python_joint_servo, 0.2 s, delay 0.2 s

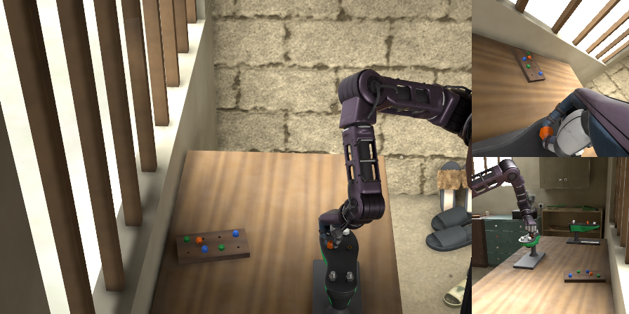R joints 120 13 -141 101 101 -81 160, 481 -150 167, 1 0 -100, 2 -100 0, 2, tips 4 28 103, 15 47 105, 6 38 53, -8 36 47, -18 35 42. Torso joints 673. Base. Camera 1427 904 1451, -44 -68 -59, -83 56 -3
arm.servo_j([2.086, 0.233, -2.466, 1.759, 1.771, -1.405, 2.787])
arm.gripper.move(0.002)
arm.move_thumb(0.004, 0.028, 0.103)
arm.move_index(0.015, 0.047, 0.105)
arm.move_middle(0.006, 0.038, 0.053)
arm.move_ring(-0.008, 0.036, 0.047)
arm.move_little(-0.018, 0.035, 0.042)
torso.move(0.673)
base.move(0.000, 0.000, 0.000)

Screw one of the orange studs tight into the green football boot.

arm.servo_j([2.142, 0.211, -2.518, 1.818, 1.753, -1.324, 2.719])
arm.gripper.move(0.009)
arm.move_thumb(0.005, 0.022, 0.103)
arm.move_index(0.015, 0.054, 0.105)
arm.move_ring(-0.008, 0.035, 0.047)
